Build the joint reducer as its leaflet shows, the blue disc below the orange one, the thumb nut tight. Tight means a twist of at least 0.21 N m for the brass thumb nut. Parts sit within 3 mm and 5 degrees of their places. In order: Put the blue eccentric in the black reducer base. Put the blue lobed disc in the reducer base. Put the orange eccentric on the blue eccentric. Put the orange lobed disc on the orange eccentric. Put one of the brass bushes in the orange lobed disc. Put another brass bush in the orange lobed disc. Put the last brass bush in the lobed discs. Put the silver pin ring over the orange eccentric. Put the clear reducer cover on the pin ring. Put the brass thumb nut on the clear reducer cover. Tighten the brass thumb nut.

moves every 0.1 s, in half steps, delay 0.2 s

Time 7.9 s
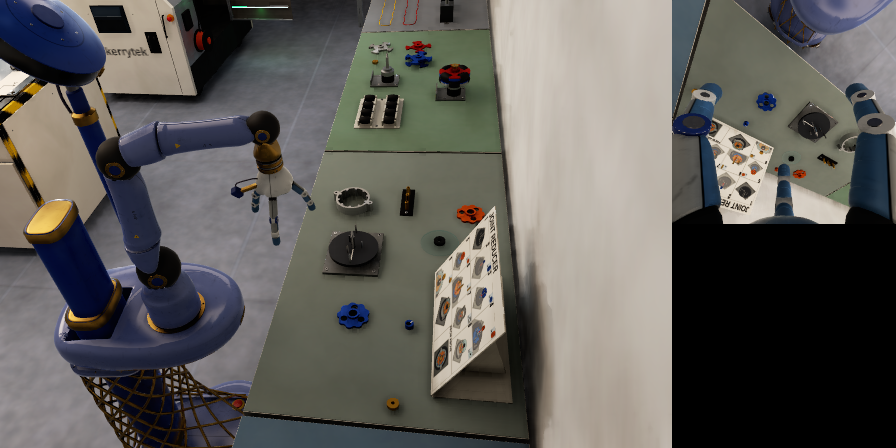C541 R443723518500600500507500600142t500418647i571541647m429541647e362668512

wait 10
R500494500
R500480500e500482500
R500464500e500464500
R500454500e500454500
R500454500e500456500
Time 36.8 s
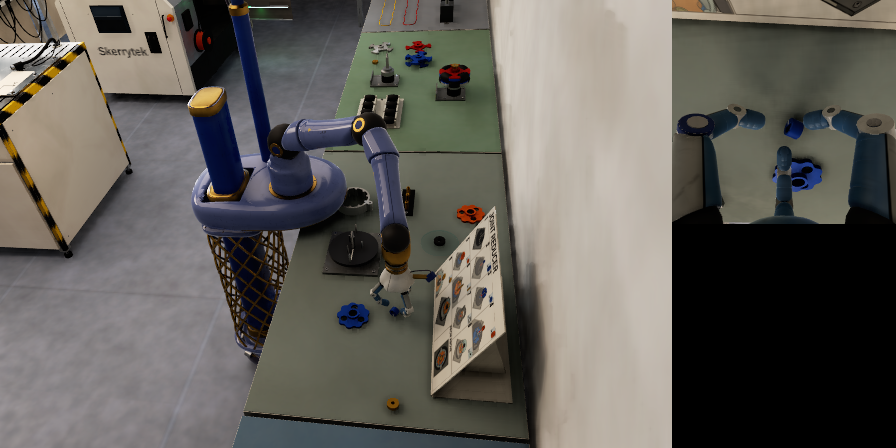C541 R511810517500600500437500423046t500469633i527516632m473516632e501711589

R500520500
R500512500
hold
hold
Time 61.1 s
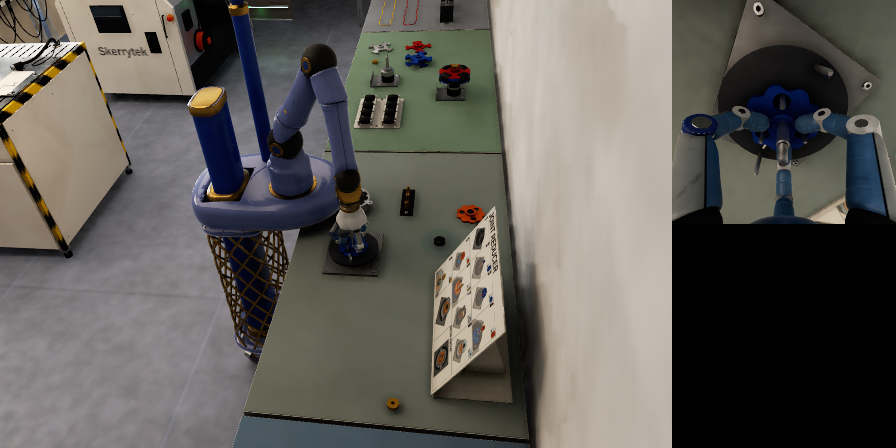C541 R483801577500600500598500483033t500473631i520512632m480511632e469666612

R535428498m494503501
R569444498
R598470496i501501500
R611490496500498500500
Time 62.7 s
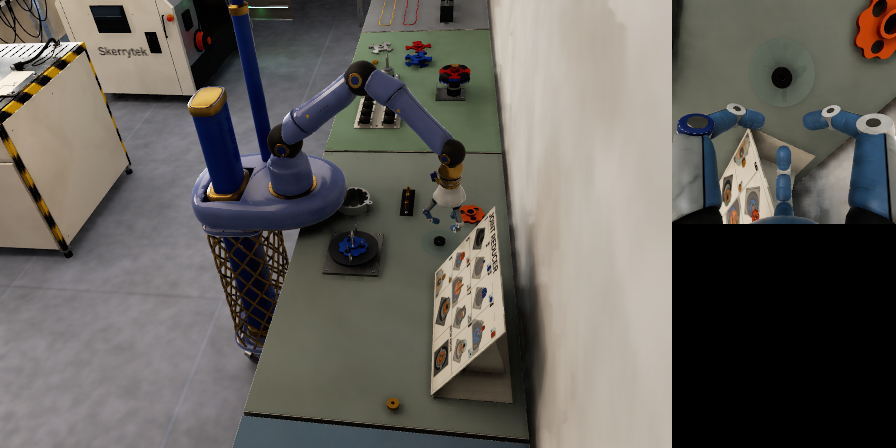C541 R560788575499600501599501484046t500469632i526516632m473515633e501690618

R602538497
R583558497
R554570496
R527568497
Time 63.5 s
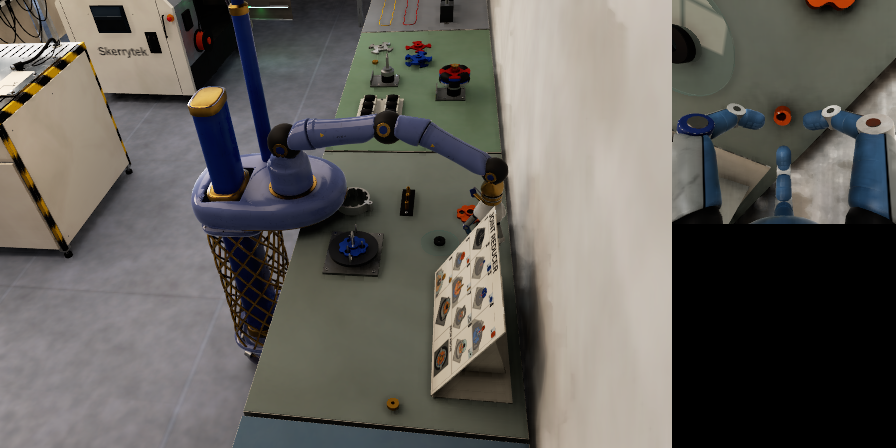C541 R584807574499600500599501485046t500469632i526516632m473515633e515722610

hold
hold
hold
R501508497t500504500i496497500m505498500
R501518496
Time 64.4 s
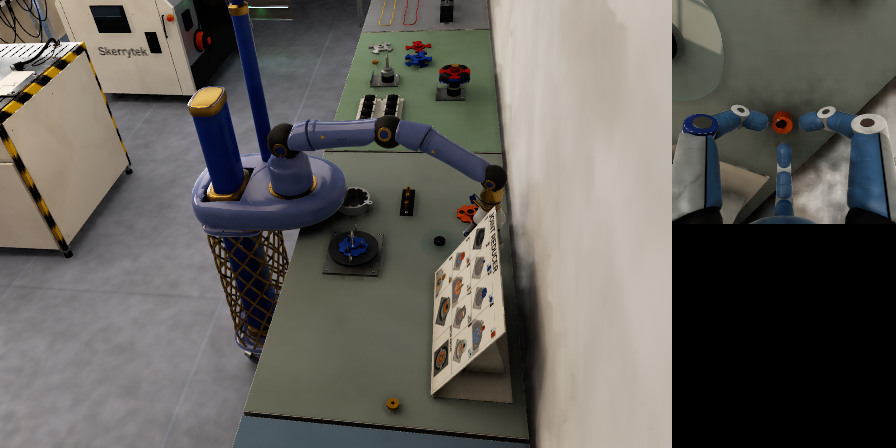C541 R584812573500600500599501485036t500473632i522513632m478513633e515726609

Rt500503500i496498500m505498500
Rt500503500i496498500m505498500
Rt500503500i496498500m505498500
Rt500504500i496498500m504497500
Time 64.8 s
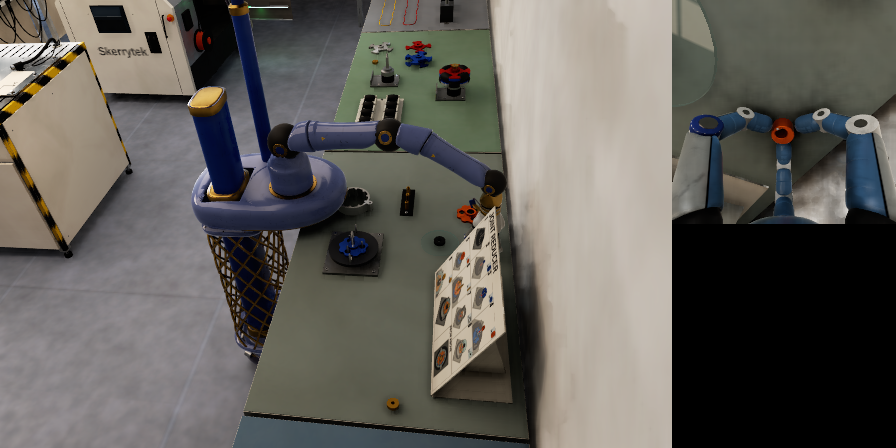C541 R584815573500600500599500485025t500478633i518510632m483510633e515727609

R500496500t500504500i496497500m504497500
R500482500t500501499i498499499m502498498
R500462500t500503497i494496496m507496495
R500436500t500506495i491494492m510494491
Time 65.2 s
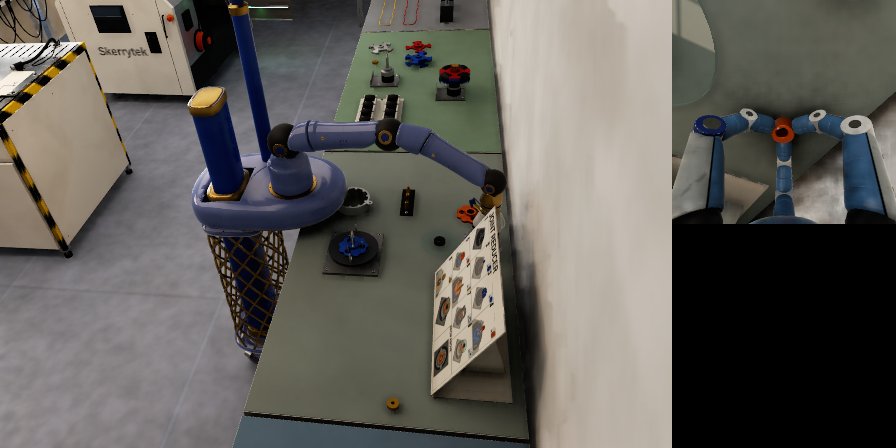C541 R584813573500600500599500485021t500480633i516509633m486509634e515726609

R498416501500496500500t500508495i490494492m511494492
R492402501500484500500t500507496i491495494e489444510
R482398502500470500500e484432514
R452412502500454500500e469404521
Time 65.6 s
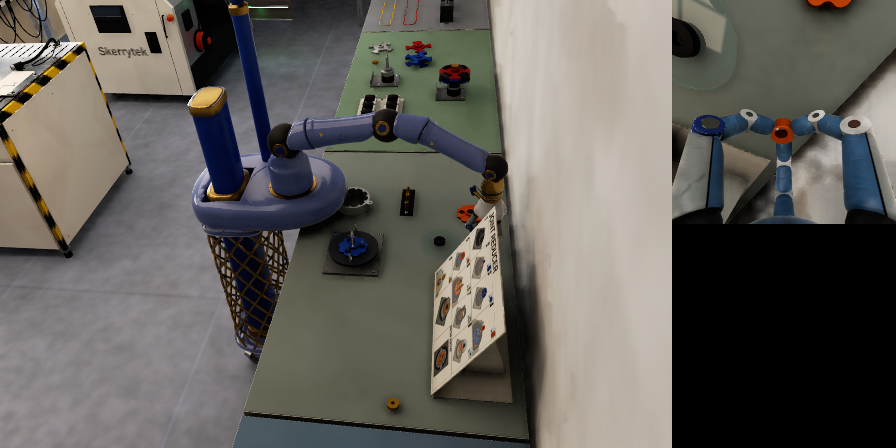C541 R584800573500600500599500488019t500481632i515508631m487508632e514720610

R421436504501438502500
R398464505501430502500
R390486506501428502500
R386496507501428502500
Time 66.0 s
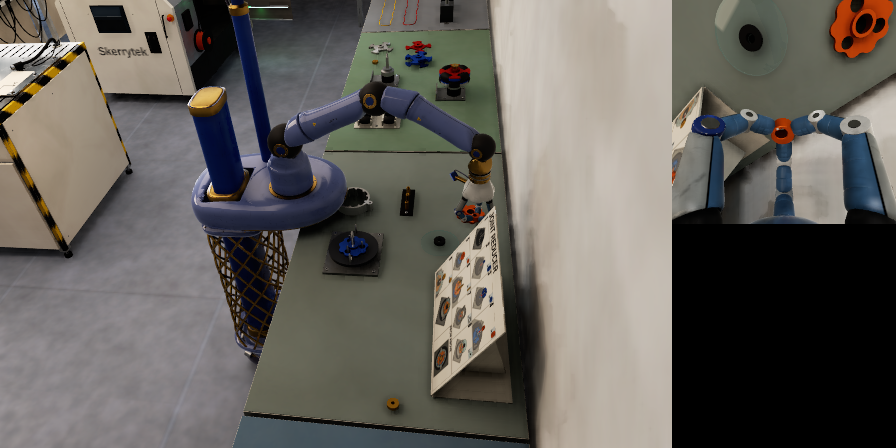C541 R572783574501600500597499524019t500481632i515508631m487508632e507700614

R386498507501428502500
R386500507499428503500
R386500505499428503500
R386500505501428502500
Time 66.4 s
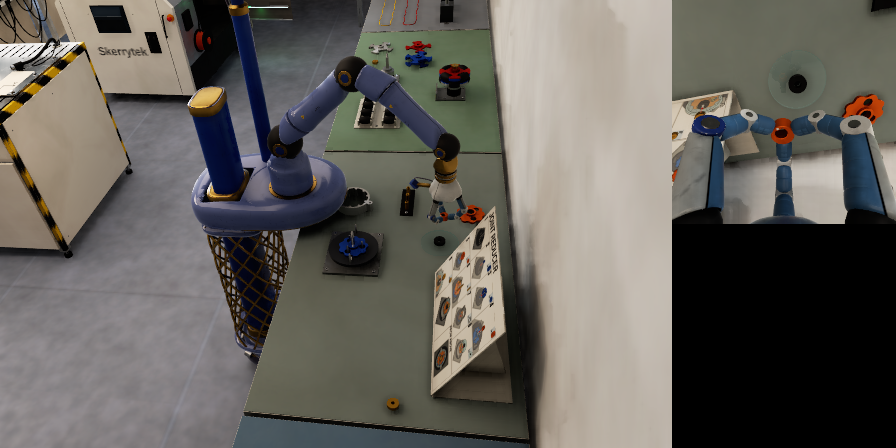C541 R546782575501600500567499574019t500481632i515508631m487508632e488677615

R386500505501428502500
R386502505501428502500
R388500506501428502500
R387500505499430503500
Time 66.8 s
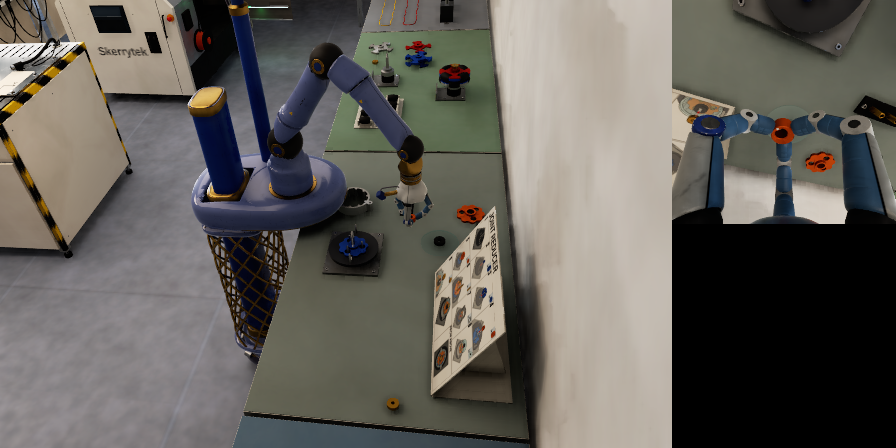C541 R525782577501600500527499596019t500481632i515508631m487508632e476669614

R387500505499434503500
R388504506501446502500
R394508505501462502500
R408514504501478502500
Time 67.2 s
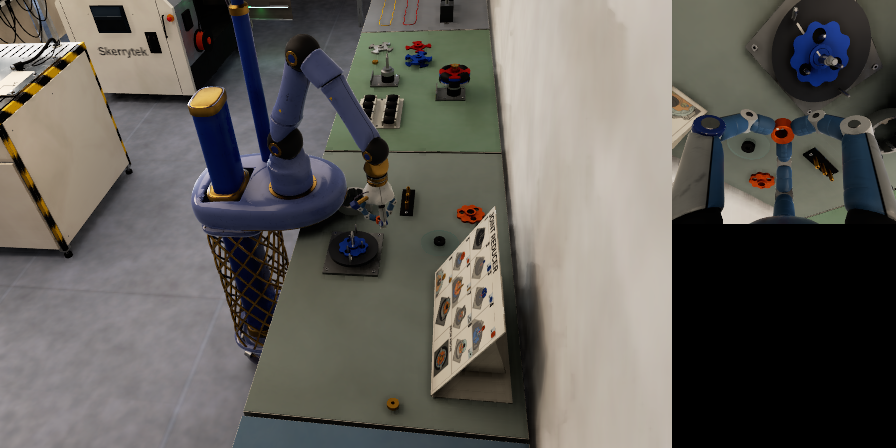C541 R498783578501600500474500597019t500481632i515508631m487508632e457660616

R429522503
R458526502
R484524501
R496514501
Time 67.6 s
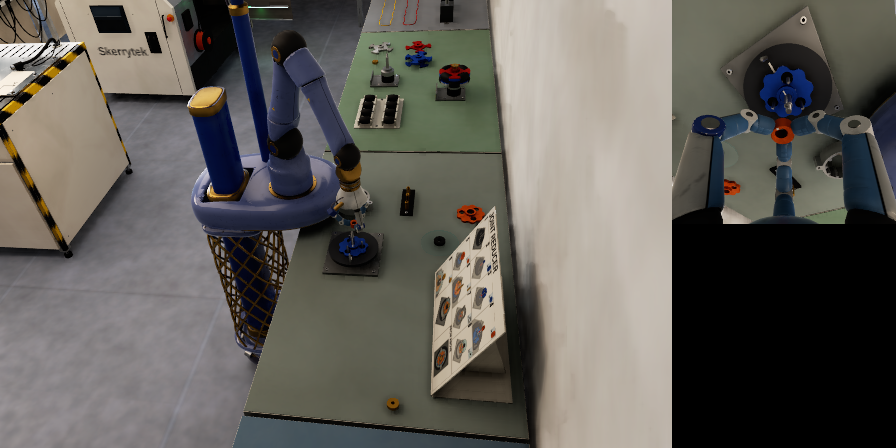C541 R483787579501600501465499594019t500481632i515508631m487508632e451659617

R500504500
hold
hold
hold
R501510502497496499500
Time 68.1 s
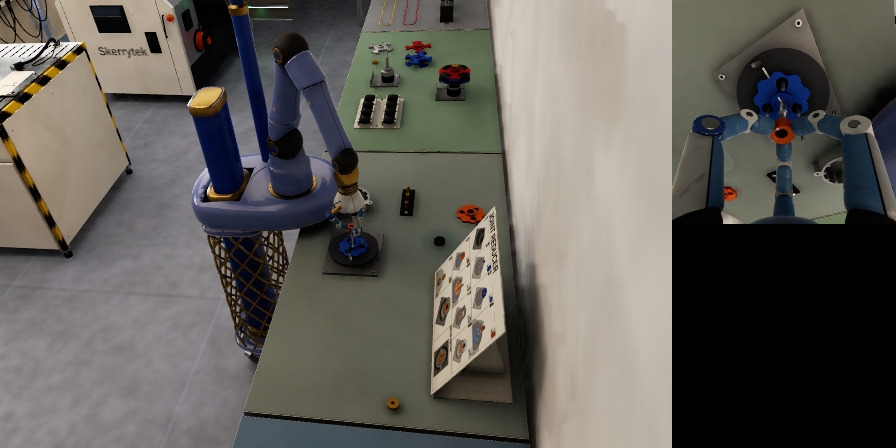C541 R482789579500600501465499594019t500481632i515508631m487508632e453660615

R499520503
R499524503498496501500
R501522502
R500522500
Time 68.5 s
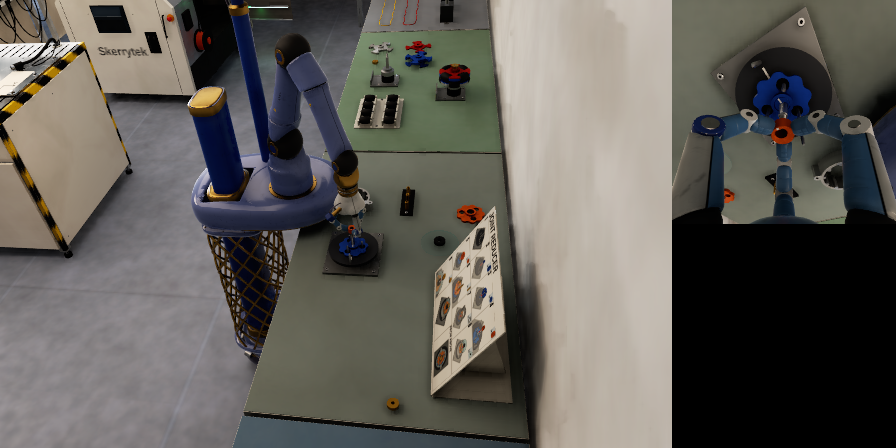C541 R482792579500600500463500593019t500481632i515508631m487508632e455660614

R500522500
R500520500
R500520500e506508481
R499524498e506510473
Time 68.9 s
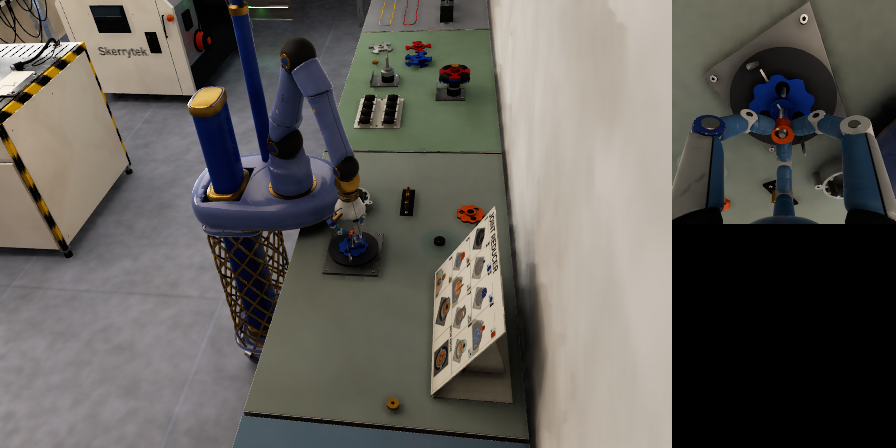C541 R482797579500600499463500593019t500481632i515509631m487508632e458662610

R499528498m509494494e509512470
R502526499499500498500e512512473
R500520500e508510480
R500510500e505506490
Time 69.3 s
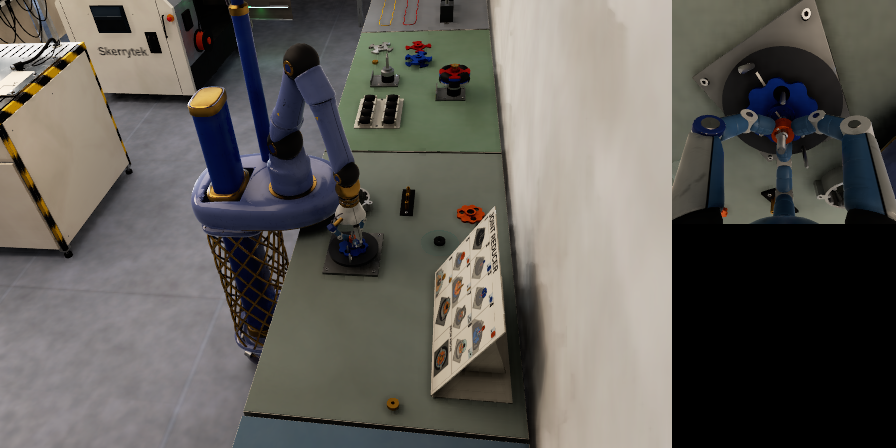C541 R482802579500600499463501593019t500481632i515509631m487508632e460665605

Re501502496
hold
hold
Rt500505498i493495496m507496496
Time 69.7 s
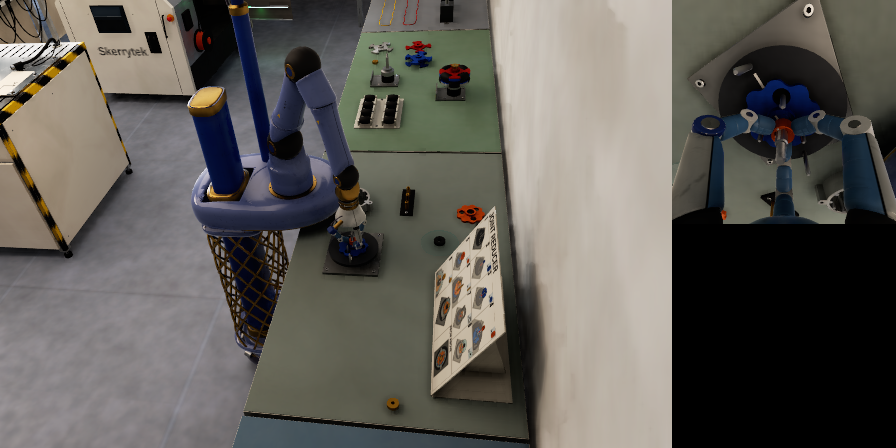C541 R482803579501600499463501593019t500481631i515509631m487508632e460665603

R500498500t500502499i497498499m503499499
R500496500t500499500i501500500m499500500
R500492500t500499500i501501500m499500500e489496499
R500478500t500498499i502501499m498501499e478490510
R500460500t500498499m498501499
R503438501t500494500i505503500m494504500
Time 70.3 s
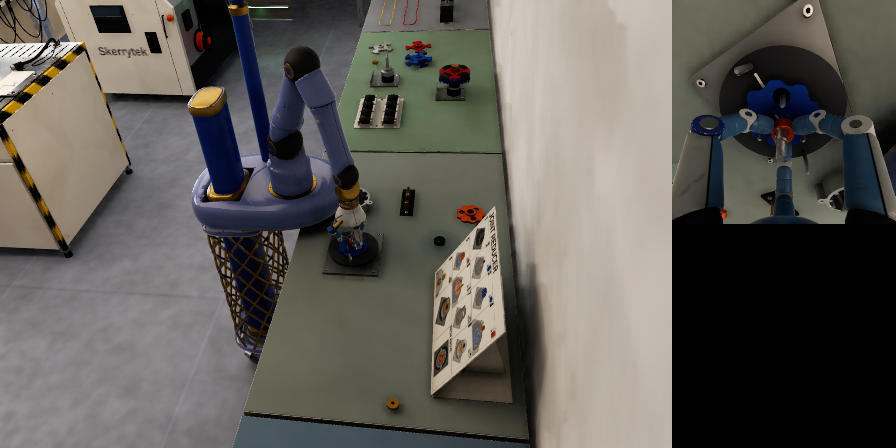C541 R482802579501600499463501593022t500479632i516510632m485509633e458664604

R512426504500502500500t500489502i510506501m488507501
R546438516501506502500t500487506i514508507m485509506
R580460530501514502500t500484513i514508511m485509511
R601482537503526501500t500489511i512506511m488506511
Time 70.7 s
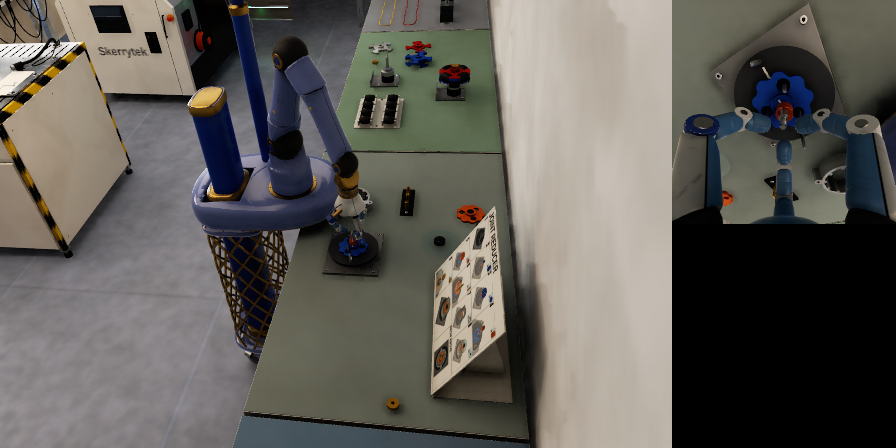C541 R483791580501600499463502593033t500474632i520512632m480512632e451660613

R606496538502534499500
R604504538501540497500t500497502
R605506540501544497500t500499500
R607506540502546499500t500500499
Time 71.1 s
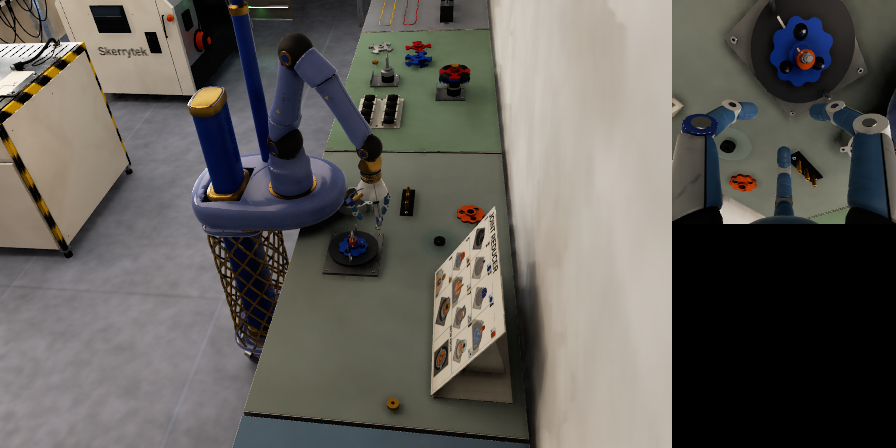C541 R505786587500600499483501598068t500458645i536521644m463521644e460662615

R604506538500544500500
R605506540499544498500
R605504540501544497500
R606504538501544497500
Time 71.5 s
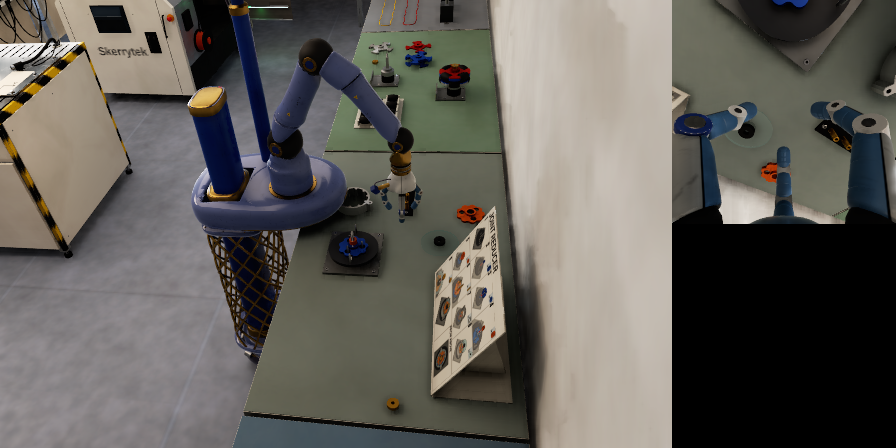C541 R527787596499600499515501599068t500458644i537521644m463521644e474668615

R606506538499544498500
R604506538499544498500
R605506540501544497500
R603510537501544497500
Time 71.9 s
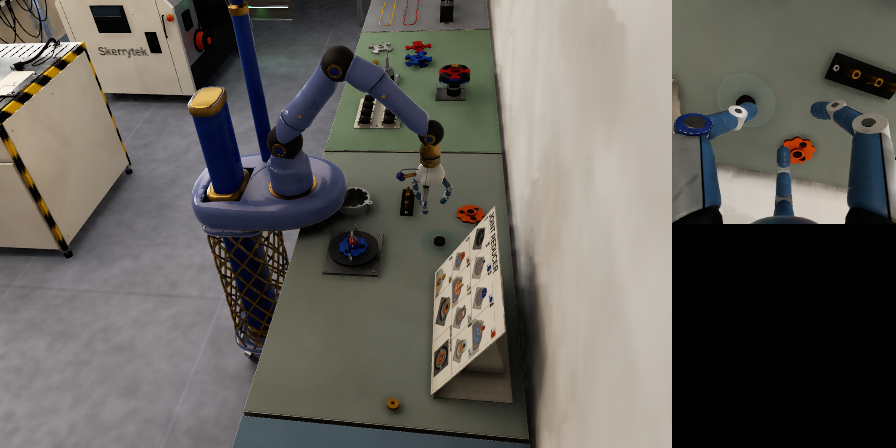C541 R546788603499600499542501591068t500458644i537521644m463521644e485674618

R601518537499542498500
R592536534499534496500
R577554529501526496500
R549566515501516497500
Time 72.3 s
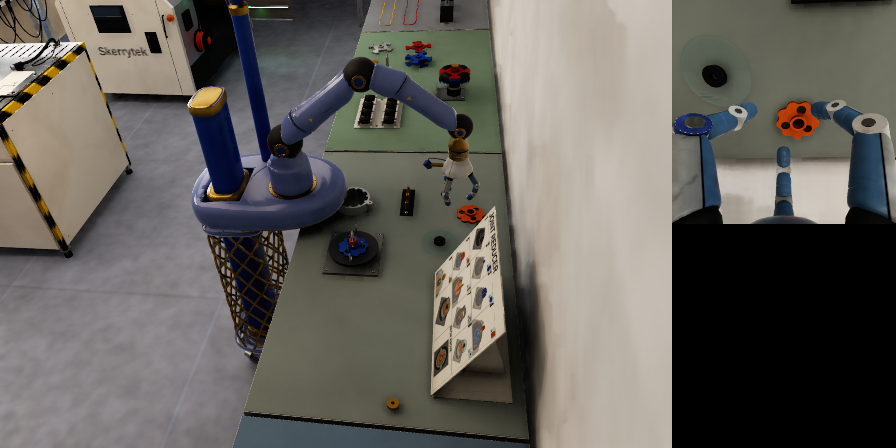C541 R571791612498600500571502571068t500458644i537521644m463521644e503690624

R523566505
R504552501
R500534500
R499518498499500498500
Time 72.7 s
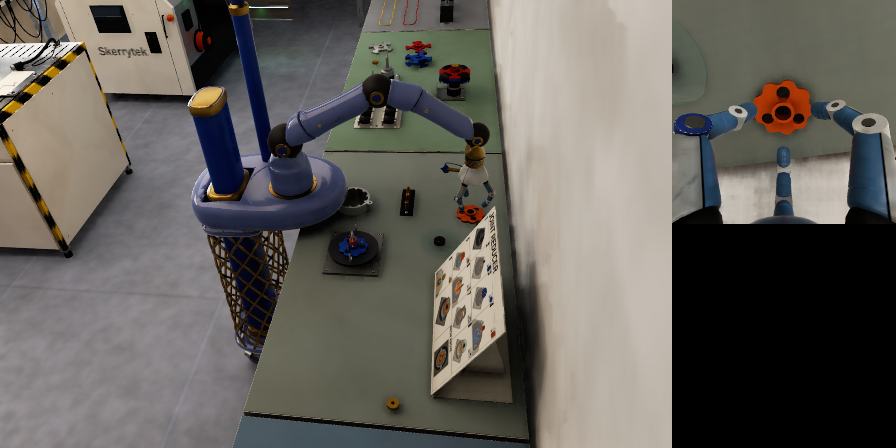C541 R579804616499600500577501563068t500458644i537521644m463521644e510702625

hold
hold
hold
hold
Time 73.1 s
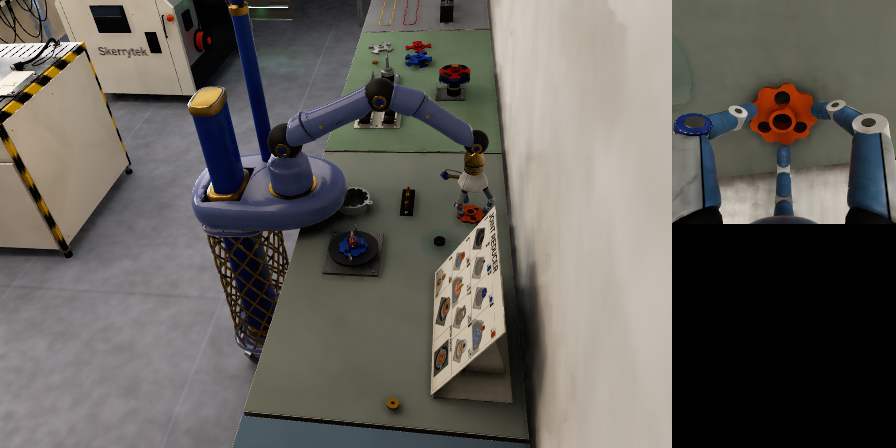C541 R579807615499600500577501563068t500458644i537521644m463521644e510703625

R499506498t500503497i497499497m503499497
R501516497t500507493i492496490m508496490
R502524499500502500500t500512489i489494489m510495489
R502526499t500511491i490495491m510495491
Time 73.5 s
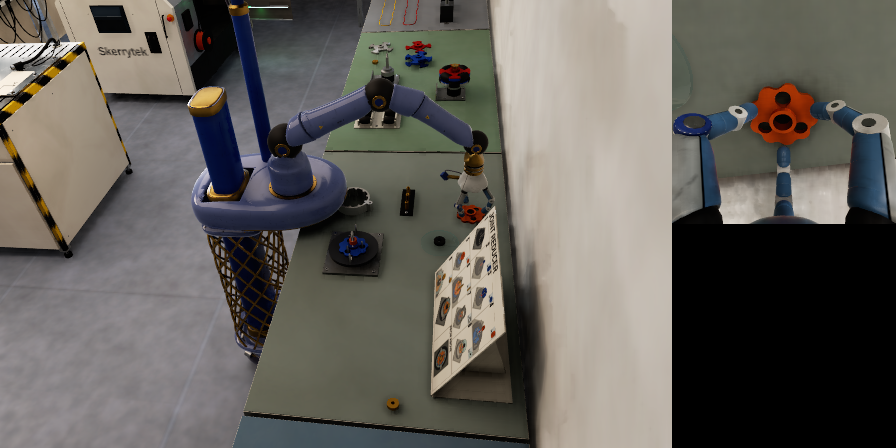C541 R579809615499600500577501563061t500461641i533519641m467519641e511704625

R500522500i491495496m509495496
R499516498i492495499m508495499
Rt500502500i494496500m506496500
Rt500504500i496497500m504497500
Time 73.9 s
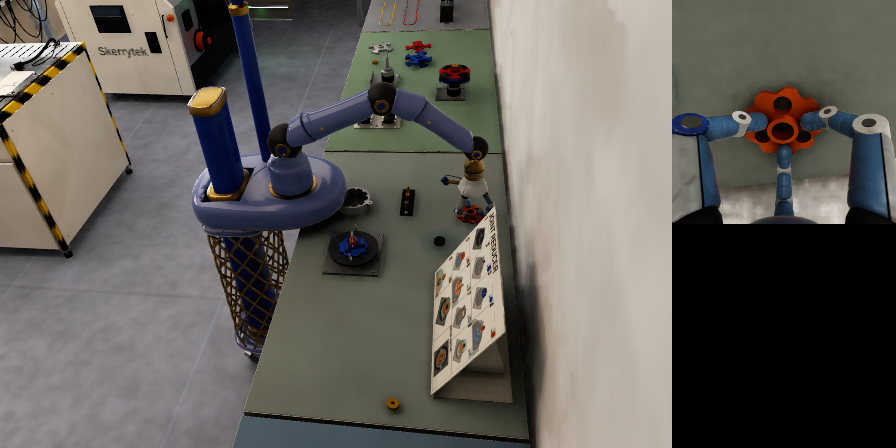C541 R580813615499600500578501563036t500473632i522513633m478513633e512706624

Rt500506500i501500500m504498500
Rt500506500i501501500m500501500
R498502501t500501499i497498498m503499498
R498486501t500504497i491495495m507495495
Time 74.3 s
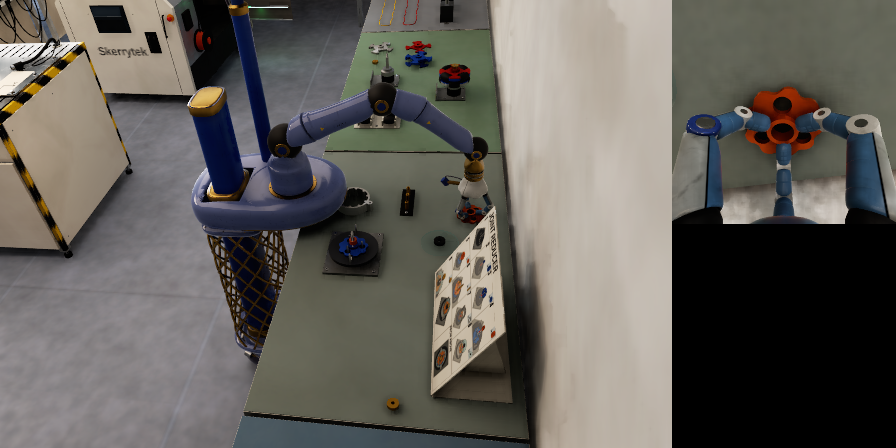C541 R580813615500600500578500563030t500476633i520512632m481511633e512706624

R501464502t500507495i486492492m512492492
R500434500t500509495m512492492
R497412499500502500500
R493398498500506500500m512494493e470446510
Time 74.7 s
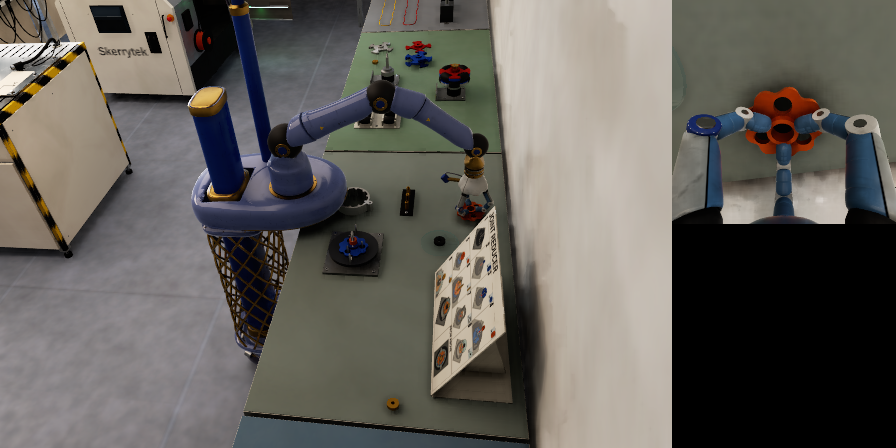C541 R580806615500600500578500563028t500476632i518510631m482510631e510702625

R483394493500512500500t500508496e463440510
R454412484500520500500
R425436471501526502500
R403464463501528502500
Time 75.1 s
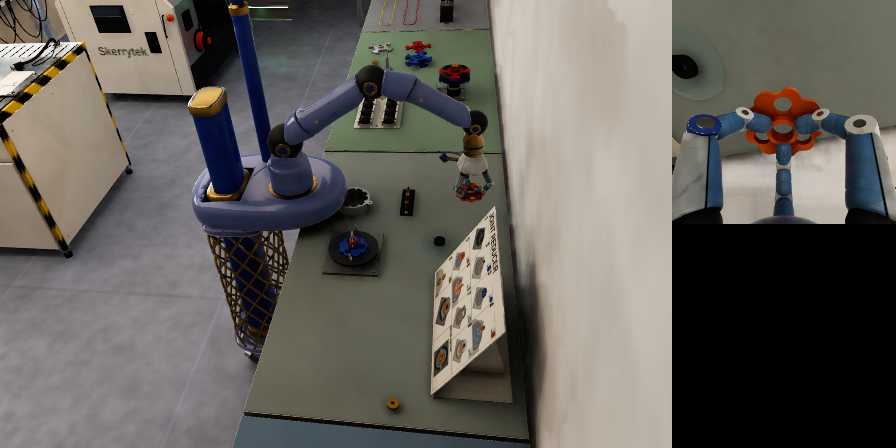C541 R575786614501600500583500556028t500476632i518510631m482510631e502689626

R396484462501528502500
R392496461501530502500
R391500459501530502500
R391500459501530502500
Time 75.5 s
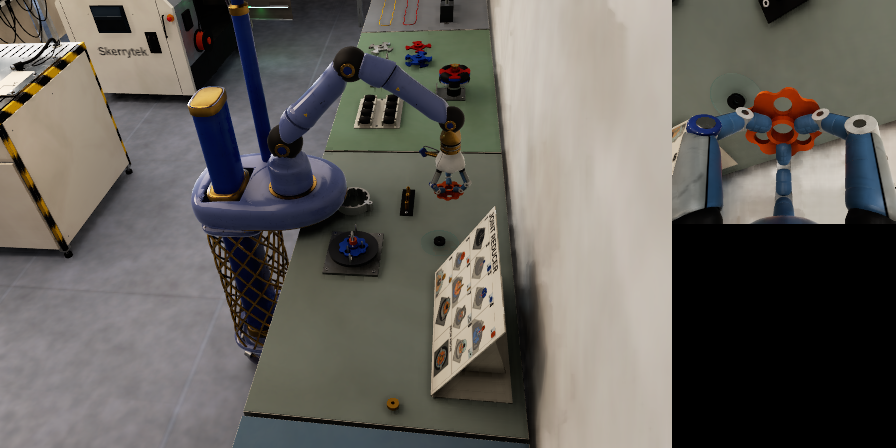C541 R554781606501600500593499538028t500476632i518510631m482510631e488675625

R390500457501530502500
R391500459501530502500
R393500458499530503500
R393500460499528503500
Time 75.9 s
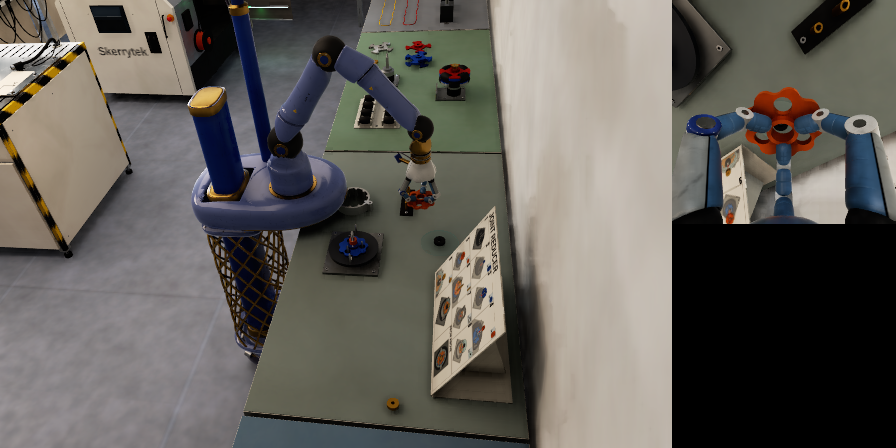C541 R531782597501600500599499517028t500476632i518510631m482510631e474666623

R391500459501528502500
R391500459501528502500
R393500458501528502500
R393502460499522503500
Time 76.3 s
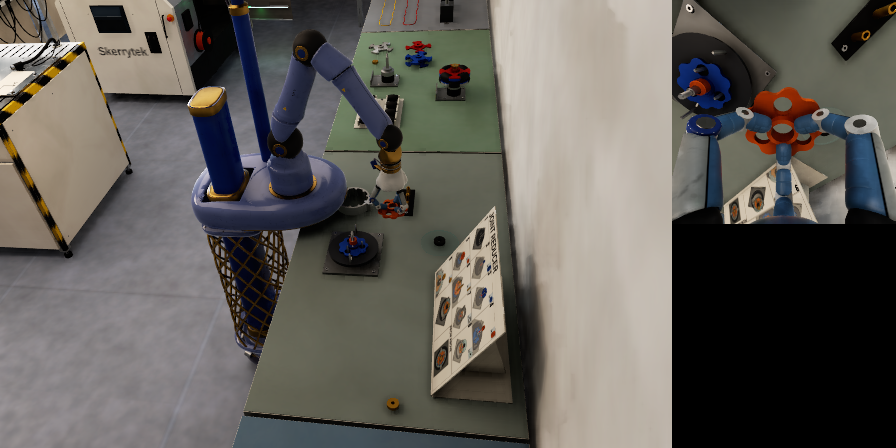C541 R509782589501600500600499496028t500476632i518510631m482510631e462661622

R398506461499516503500
R412514466499510503500
R432522475
R459524484
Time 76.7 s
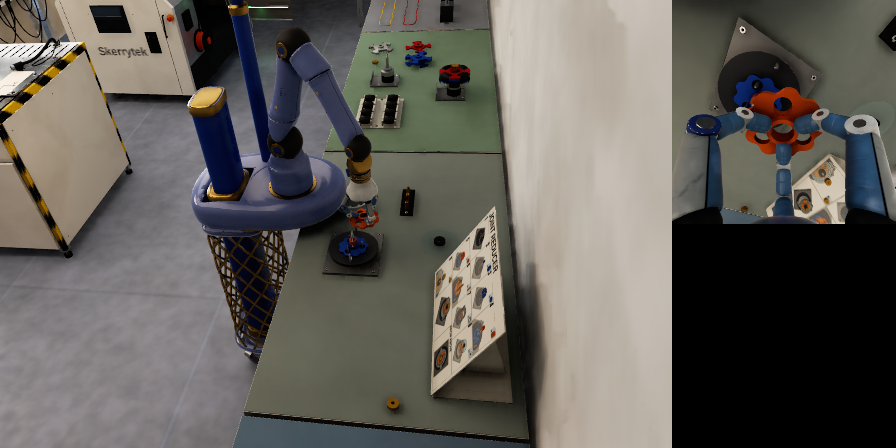C541 R488783581501600500599499484028t500476632i518510631m482510631e453659621

R482524491
R495514498
hold
R500500500
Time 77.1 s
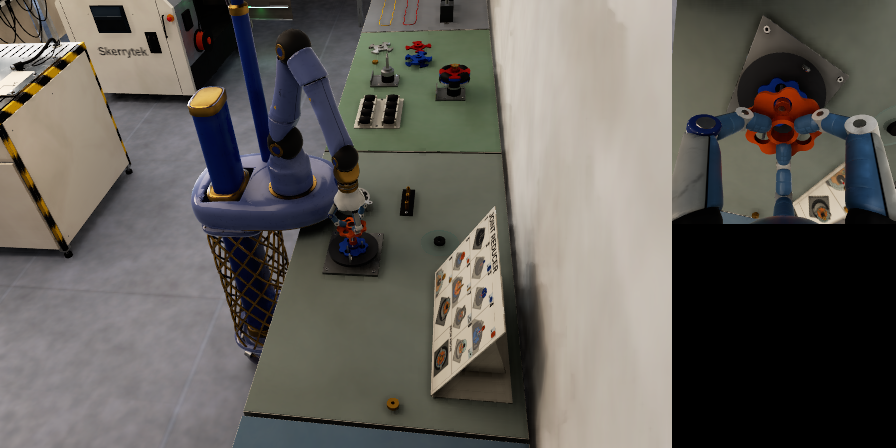C541 R483788579500600500599500483028t500476632i518510631m482510631e454659619

hold
hold
R500498500
hold
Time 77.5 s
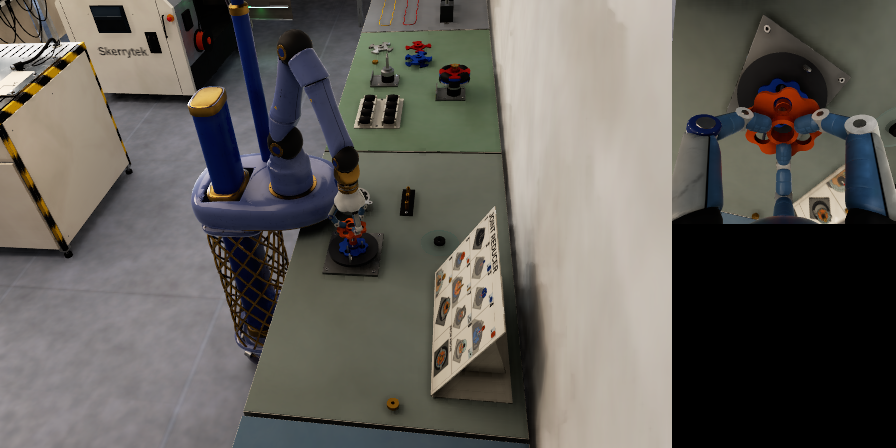C541 R483788579500600500599500483028t500476632i518510631m482510631e455659619

hold
R500524500501500504500
R502546499502500506500
R503548497
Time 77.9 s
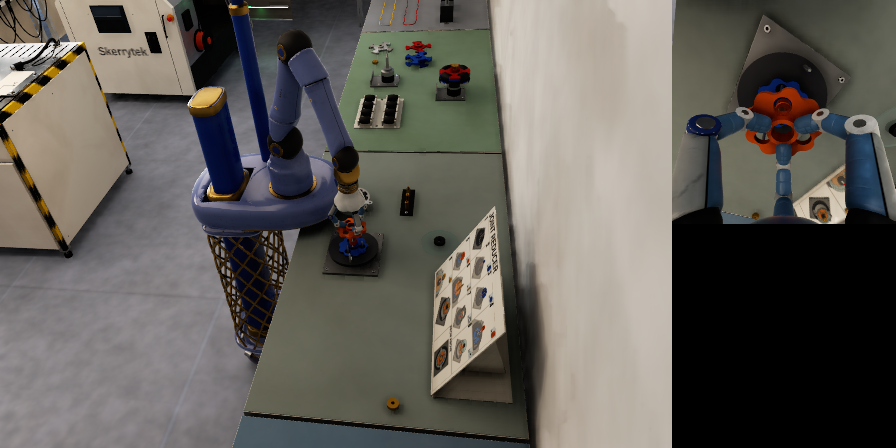C541 R482789579499600500599501483028t500476632i518510631m482510631e457660618

R499536498t500508495m512495493
R498526501
R500520500500500500500
R500520500
